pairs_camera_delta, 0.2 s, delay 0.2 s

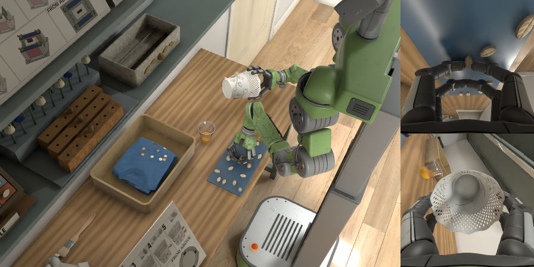R 227 -225 2028, -89 23 -40, 4 -82 -57, 112, tips 18 -64 147, 18 64 147, -18 64 147, -18 -62 147. L 165 116 1939, -22 80 56, 83 45 -33, 8, tips 18 13 130, 18 -10 131, -18 -7 129, -18 5 130. Base. Camera 1606, 3 -62 -78

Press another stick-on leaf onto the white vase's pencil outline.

R: position x=+0 y=+0 z=+0 rotation rx=+0.0 ry=-0.1 rz=+0.1 grip=-15 thumb thumb_x=+0 thumb_y=+31 thumb_z=+3 index index_x=+1 index_y=-40 index_z=+1 middle middle_x=+1 middle_y=-39 middle_z=+1 ring ring_x=+1 ring_y=+37 ring_z=+1 | L: position x=-3 y=-41 z=-21 rotation rx=-0.1 ry=+0.6 rz=+0.8 grip=-8 thumb thumb_x=+0 thumb_y=-5 thumb_z=-2 index index_x=+0 index_y=+9 index_z=-5 middle middle_x=+0 middle_y=+6 middle_z=-3 ring ring_x=+0 ring_y=-6 ring_z=-3 | base forward=+0 left=+0 turn_left=+0.0
